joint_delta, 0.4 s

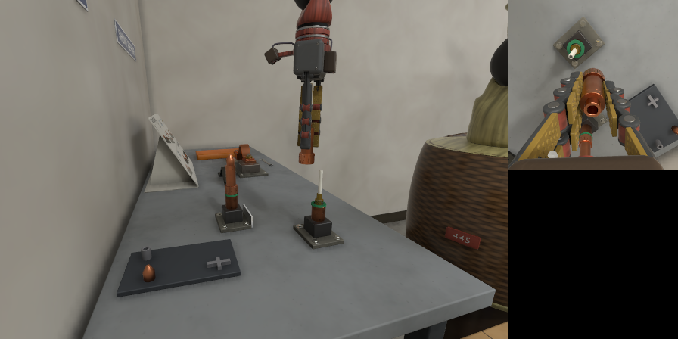R joints 26 3 30 103 1 43 -154, 474 -209 239, 1 1 -100, 79 61 1, 23. Torso joints 328. Base. Camera 843 177 311, -51 -82 -26, -85 53 -1

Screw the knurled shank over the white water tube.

R516462517552495475387477 B500500500
